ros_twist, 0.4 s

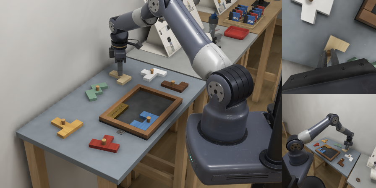R 386 -512 30, 0 0 -100, -3 100 0, 14. Base. Camera 409 981 887, -7 -83 -55, -100 7 1

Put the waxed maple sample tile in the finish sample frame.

twist: {linear: {x: -0.015, y: 0.029, z: 0.091}, angular: {x: 0.00, y: 0.00, z: -0.15}}
gripper: {position: 0.000}
cmd_vel: {linear: {x: 0.000, y: 0.000}, angular: {z: 0.000}}
